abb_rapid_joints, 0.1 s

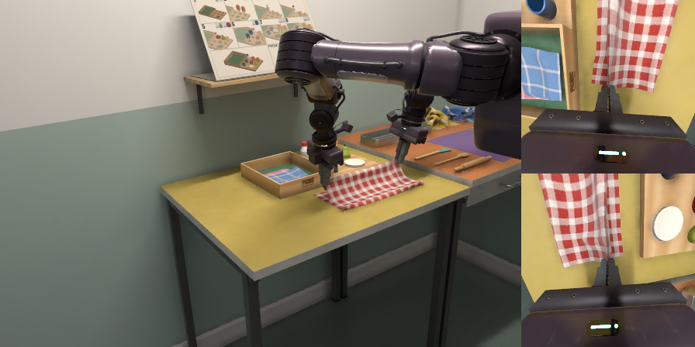R joints 98 36 -115 98 -56 -2 61, 526 -127 66, 18 14 -97, 98 -2 18, 2. L joints 100 42 -119 97 -54 1 53, 533 176 64, 17 -14 -98, -98 2 -17, 2. Torso joints 703. Base. Camera -388 918 539, 81 -46 -35, -51 -86 -6
T_ROB_R: MoveAbsJ [97.6,36.2,-115.4,97.9,-56.3,-2.1,61.5], vmax, fine, tool0;
T_ROB_R: g_MoveTo 1.9;
T_ROB_L: MoveAbsJ [99.6,41.9,-118.9,97.3,-54.4,0.9,52.9], vmax, fine, tool0;
T_ROB_L: g_MoveTo 2.1;
Set_torso [702.5];
Set_base [0.0,0.0,0.0];

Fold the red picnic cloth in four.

T_ROB_R: MoveAbsJ [98.5,37.2,-114.8,100.2,-57.6,-2.1,62.8], vmax, fine, tool0;
T_ROB_R: g_MoveTo 0.0;
T_ROB_L: MoveAbsJ [100.7,43.2,-118.5,99.6,-55.6,0.9,53.7], vmax, fine, tool0;
T_ROB_L: g_MoveTo 0.0;
Set_base [0.0,-0.1,0.0];
